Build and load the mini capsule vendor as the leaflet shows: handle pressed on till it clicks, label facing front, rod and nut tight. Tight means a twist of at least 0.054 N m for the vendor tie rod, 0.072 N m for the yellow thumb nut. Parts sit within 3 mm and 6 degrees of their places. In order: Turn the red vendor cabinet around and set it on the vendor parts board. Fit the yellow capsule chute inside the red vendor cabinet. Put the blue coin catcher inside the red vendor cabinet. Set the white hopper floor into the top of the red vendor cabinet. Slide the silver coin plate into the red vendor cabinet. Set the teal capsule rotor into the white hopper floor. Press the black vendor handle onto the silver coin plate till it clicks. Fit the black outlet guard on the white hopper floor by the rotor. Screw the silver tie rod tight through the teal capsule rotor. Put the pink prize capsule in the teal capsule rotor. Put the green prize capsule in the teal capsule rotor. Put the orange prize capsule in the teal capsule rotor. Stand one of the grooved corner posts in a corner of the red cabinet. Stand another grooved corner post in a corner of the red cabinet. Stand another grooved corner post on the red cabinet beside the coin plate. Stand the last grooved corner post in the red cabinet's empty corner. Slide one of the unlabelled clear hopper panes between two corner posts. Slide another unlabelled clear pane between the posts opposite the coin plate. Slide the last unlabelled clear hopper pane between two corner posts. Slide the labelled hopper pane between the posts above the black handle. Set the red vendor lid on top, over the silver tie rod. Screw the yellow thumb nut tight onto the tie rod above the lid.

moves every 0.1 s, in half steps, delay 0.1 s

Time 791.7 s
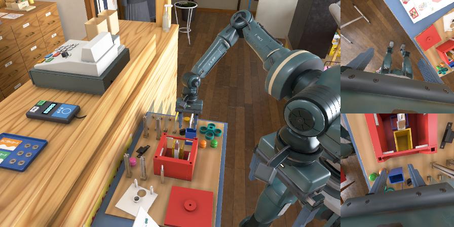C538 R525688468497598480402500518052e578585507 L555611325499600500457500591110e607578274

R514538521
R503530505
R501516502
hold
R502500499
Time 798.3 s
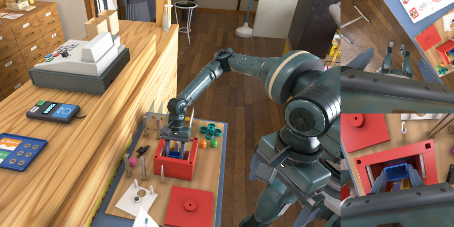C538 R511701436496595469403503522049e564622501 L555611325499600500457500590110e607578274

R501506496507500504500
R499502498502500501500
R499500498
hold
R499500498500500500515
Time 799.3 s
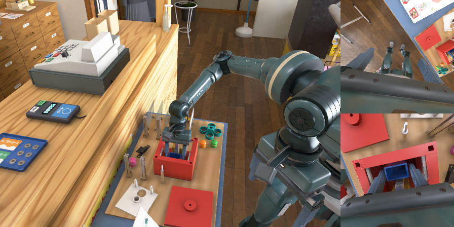C538 R511702435494596474403500522058e564625500 L555611325499600500457500590110e607578274

R499452498
R491432490502494501500
R479422477504488501500
R460432459508482500500
R444454445513474501500
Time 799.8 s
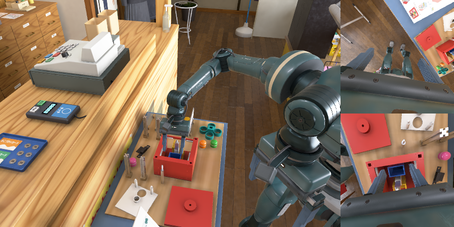C538 R509689433495597475402499518058e562622500 L556611325499600500457500590110e607578274

R428476426515466502500
R419494416518462504482
R416502411519460503500
R416504411519460503500
R421516415518462504500
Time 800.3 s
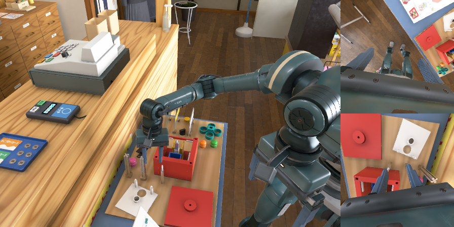C538 R488683411500599489401499484041e543638473 L555611325499600500457500590110e607578274

R430532426516466504500
R448554446511474503500
R464572466507484502500
R481586484
R493588496501498502500
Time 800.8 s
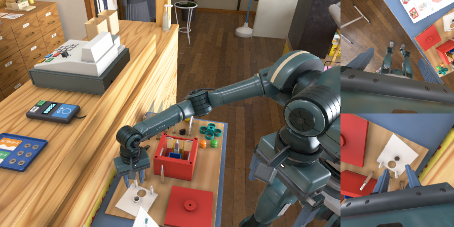C538 R474695396501600500408501461040e532637444 L555611325499600500457500590110e607578274

R498582501
R500560500
R501532502
hold
R499502502
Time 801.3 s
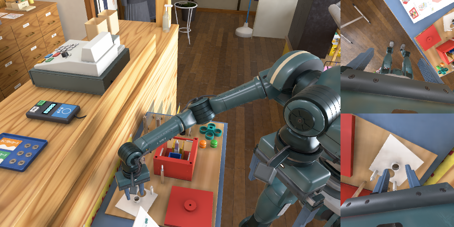C538 R474710396500600500408500460040e534642438 L555611325499600500457500591110e607578274

R500502500
R500504500
R503514503
R506530509502502499500
R506542507
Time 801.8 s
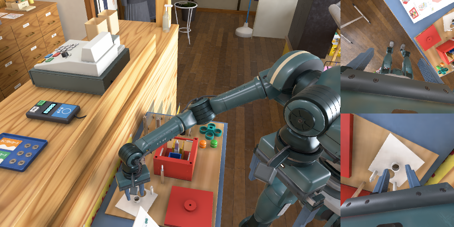C538 R474712397500600500408500461040e534642438 L555611325499600500457500590110e607578274

R502542501
R500526500
R500508500500500500460
hold
R498500501
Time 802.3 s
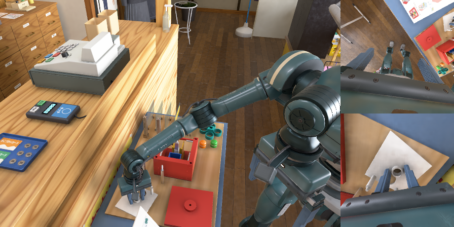C538 R475719398501600501408501461030e536644436 L555611325499600500457500590110e607578274

hold
R498496501
R500476500
R500450500
R501420502
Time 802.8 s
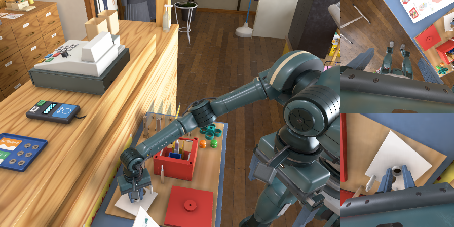C538 R475717398500600501408501461025e535644437 L555611325499600500457500590110e607578274

R501396502
R503380503
R508378508500498500500
R520396521500496500500
R531414539502494499500
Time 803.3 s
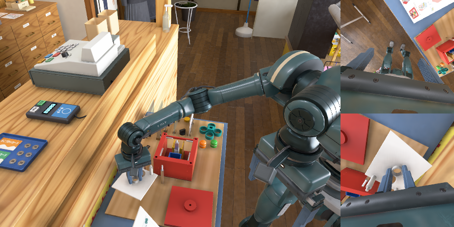C538 R475691398500600501408500461025e532636446 L555611325499600500457500590110e607578274

R550440561501492498500
R564464578499490498500
R574484592499486498500
R580494597499484498500
R583498600501484498500
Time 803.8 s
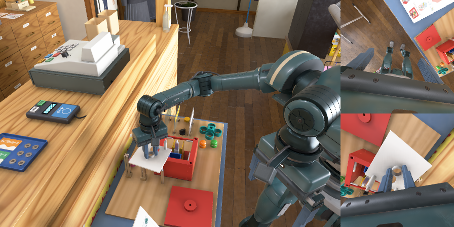C538 R491676417499600501412500452025e538633469 L555611325499600500457500591110e607578274

R582500598501486498500
R576500591499486498500
R569504581499488498500
R552516561499490498500
R533530539
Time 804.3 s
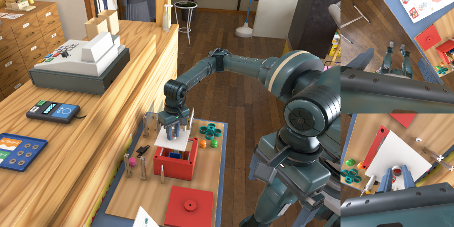C538 R510676441500600501419500442025e556620496 L555611325499600500457500591110e607578274

R515538517
R503540505
R500526500
hold
R500500500500498500500
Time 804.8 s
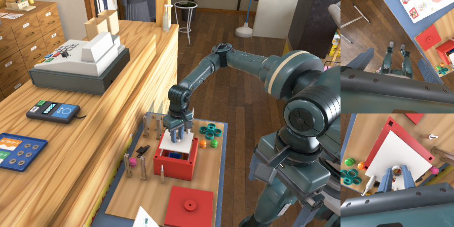C538 R513684444500600500420501440025e560616500 L555611325499600500457500590110e607578274

hold
hold
R500506500500502500500
R499514498
R499516498
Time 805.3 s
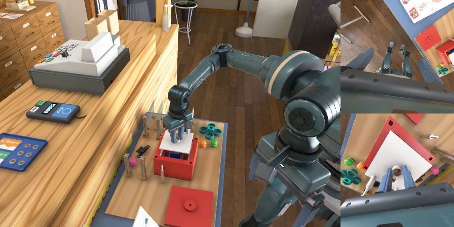C538 R513685444500600501420501440025e560616500 L555611325499600500457500590110e607578274

R500514500
hold
hold
hold
R500510500501500498500
R500522500
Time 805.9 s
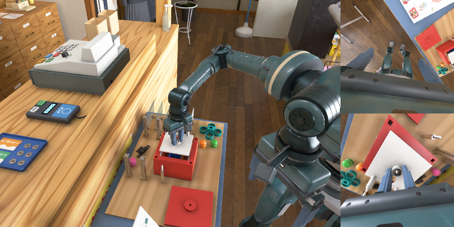C538 R513687444500600500420501440025e560618500 L555611325499600500457500591110e607578274

R501526502501500498500
R502522501501500498500
R500516500
R498510499
hold
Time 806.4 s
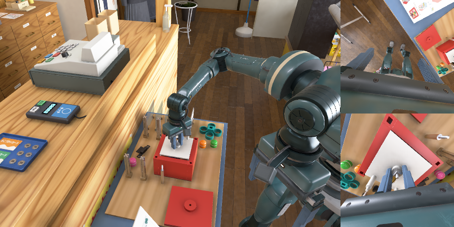C538 R513693444503600502420503440025e559621499 L555611325499600500457500590110e607578274

R498504499
R498506499499500502500
R498508499497500505500
hold
hold
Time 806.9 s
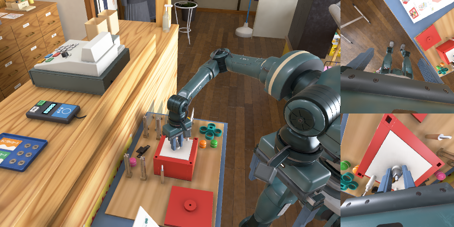C538 R513694444502600501420503440025e559621499 L555611325499600500457500591110e607578274

hold
R498500499498500501515
R498500499500500500509
hold
hold
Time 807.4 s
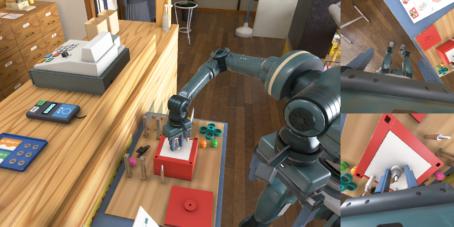C538 R513695444501600500420501440034e560621499 L555611325499600500457500590110e607578274

R500486500
R500462500
R503436505500502500500
R507418517500506500500
R511424532500514500500
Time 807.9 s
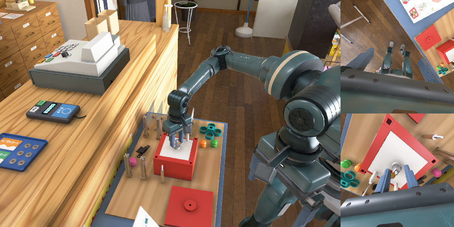C538 R513687444501600501419501441034e560618500 L555611325499600500457500590110e607578274

R518446551500522500500
R526478574499532498500
R534506596499540498500
R538526612499548498484
R539534616498550501500
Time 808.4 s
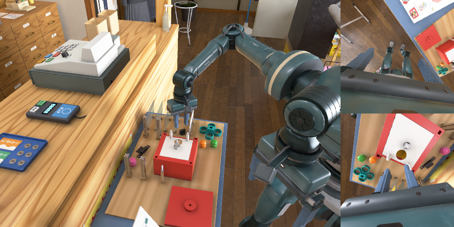C538 R518676460501600500408501461034e571595506 L555611325499600500457500591110e607578274

R538538618498552501500
R538538620500552500500
R536536610500546500500
R532530595500540500500
R523526569502530499500
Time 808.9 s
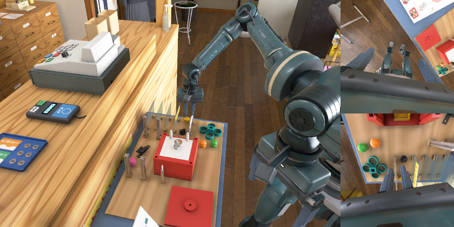C538 R529685491500600500400500507018e581579506 L555611325499600500457500590110e607578274

R513526542501518498500
R507520519499508498500
R503510505
hold
hold
